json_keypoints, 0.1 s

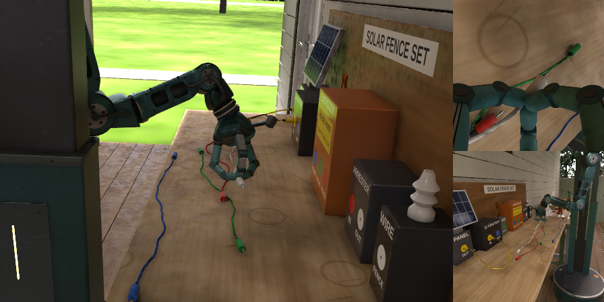R 115 -378 72, -60 -13 -79, -58 76 31, 2, tips 0 -11 136, 5 3 133, -10 6 136. Base. Camera -878 -319 469, 95 -3 -32, -1 -100 5
{"arm": {"points": [186.8, -361.8, 166.5, 121.0, -386.1, 68.5, 108.6, -369.8, 75.2], "thumb": [0.0, -10.7, 136.5], "index": [4.6, 2.6, 133.3], "middle": [-9.8, 5.6, 136.4]}, "base": [0.0, 0.0, 0.000]}

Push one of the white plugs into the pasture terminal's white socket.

{"arm": {"points": [184.1, -361.9, 166.8, 118.2, -385.5, 68.8, 106.6, -370.4, 75.0], "thumb": [0.0, 0.4, 128.4], "index": [-4.4, -2.3, 126.2], "middle": [3.2, -1.3, 125.3]}, "base": [-25.6, 0.3, -0.029]}
